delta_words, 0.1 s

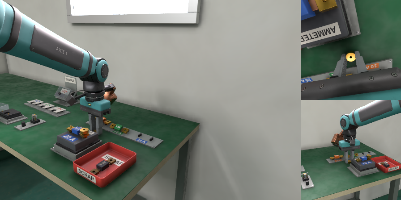R -187 342 674, 0 100 0, -82 0 57, 23. Camera 359, 1 31 95, 100 -4 0

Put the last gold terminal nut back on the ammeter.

R left 1 up 2 ccw 1 close 23
